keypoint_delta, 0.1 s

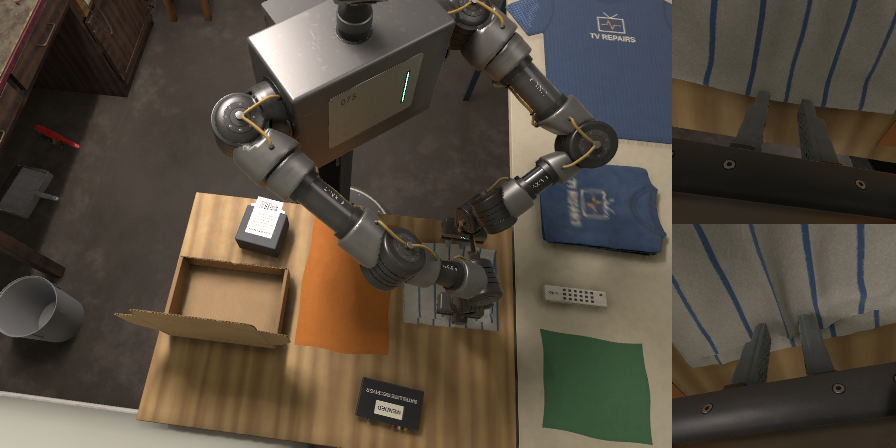R 318 1266 269, 0 100 2, 99 0 -13, 28. L 341 1238 459, 0 100 0, -99 0 13, 28. Base. Camera 1295, 1 92 39, 100 -1 0

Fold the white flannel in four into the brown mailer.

R497490481504499522504498522 L500500500 B500500500
